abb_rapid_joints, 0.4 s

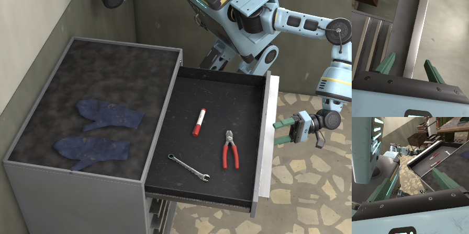R joints 101 13 -8 98 -61 103 -5, 409 -93 394, -36 89 -29, 93 32 -18, 110. L joints 99 122 -119 94 -137 -64 126, 280 646 62, 97 -25 -1, 1 1 100, 78. Torso joints 366. Camera 1242 1471 1382, -39 -59 -71, -83 56 -1
T_ROB_R: MoveAbsJ [100.6,12.5,-7.6,98.4,-61.3,102.6,-4.8], vmax, fine, tool0;
T_ROB_R: g_MoveTo 110.0;
T_ROB_L: MoveAbsJ [99.0,121.7,-119.3,94.0,-137.2,-63.8,126.2], vmax, fine, tool0;
T_ROB_L: g_MoveTo 77.6;
Set_torso [365.7];

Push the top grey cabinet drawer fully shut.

T_ROB_L: MoveAbsJ [98.9,121.6,-119.3,93.9,-137.1,-63.9,126.2], vmax, fine, tool0;
T_ROB_L: g_MoveTo 36.5;
